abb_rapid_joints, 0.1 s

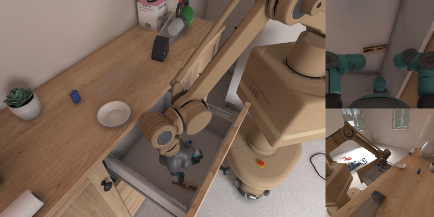R joints -19 68 137 11 108 -100, 581 237 120, -35 7 -93, -48 84 25, 46, tips 0 -33 110, 29 17 110, -29 17 110. Torso joints 14. Camera 695 505 726, -12 -65 -75, -98 20 -1
MoveAbsJ [-19.4,67.9,137.5,11.2,107.9,-100.5], vmax, fine, tool0;
g_MoveTo 45.8;
Set_thumb [0.0,-33.0,109.9];
Set_index [29.0,16.7,110.2];
Set_middle [-29.0,16.7,110.2];
Set_torso [14.3];

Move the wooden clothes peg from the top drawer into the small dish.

MoveAbsJ [-19.8,71.3,137.3,11.4,107.8,-101.1], vmax, fine, tool0;
g_MoveTo 42.0;
Set_thumb [0.0,-32.0,108.9];
Set_index [27.1,15.4,109.8];
Set_middle [-27.0,15.7,109.2];
